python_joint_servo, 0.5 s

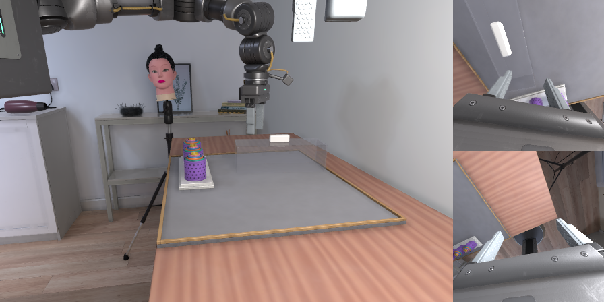R joints 124 11 -118 82 -75 36 158, 574 -136 1134, 0 0 -100, 0 -100 0, 110. L joints 105 47 -120 88 -71 11 110, 549 417 943, 0 0 -100, -35 -94 0, 67. Torso joints 754. Camera 517 -375 1094, -6 96 -27, 100 6 -1
right.servo_j([2.161, 0.188, -2.052, 1.430, -1.306, 0.621, 2.754])
right.gripper.move(0.110)
left.servo_j([1.825, 0.813, -2.089, 1.537, -1.244, 0.188, 1.922])
left.gripper.move(0.067)
torso.move(0.754)

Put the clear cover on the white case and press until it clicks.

left.servo_j([1.756, 0.693, -2.082, 1.130, -1.268, 0.289, 2.019])
